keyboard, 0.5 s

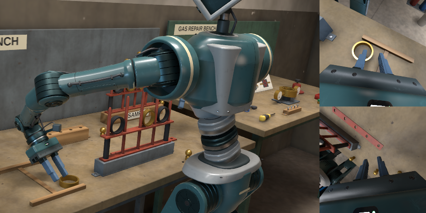R 160 546 1860, -13 90 -41, -4 41 91, 26. L -250 662 1296, 63 71 -32, -46 0 -89, 34. Base. Camera 700, 3 29 96, 99 -12 0

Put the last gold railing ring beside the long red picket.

L> d12 f18 s6
